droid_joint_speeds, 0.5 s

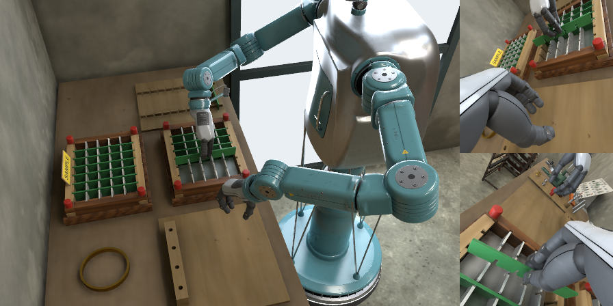R joints 61 8 -60 78 71 -70 -37, 476 69 99, 1 3 -100, -1 100 3, 2, tips 14 36 125, 21 50 125, 4 55 125. L joints 87 87 -97 119 90 -40 -14, 413 334 138, 0 0 -100, -74 68 0, 33, tips 15 -23 124, 21 -71 125, 4 -71 126. Torso joints 318. Base. Camera 507 1091 1065, -7 -72 -69, -100 10 0

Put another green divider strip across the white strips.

[-0.03, 0.03, -0.02, 0.05, -0.07, 0.07, 0.18, 1.00, 0.000, 0.000, 0.000, 0.000, 0.000, 0.000, 0.000, 0.000, 0.000, 0.00, 0.00, 0.00, 0.00, 0.00, 0.00, 0.00, 0.65, 0.000, 0.000, 0.000, 0.000, 0.000, 0.000, 0.000, 0.000, 0.000, 0.001, 0.000, 0.000, 0.000]
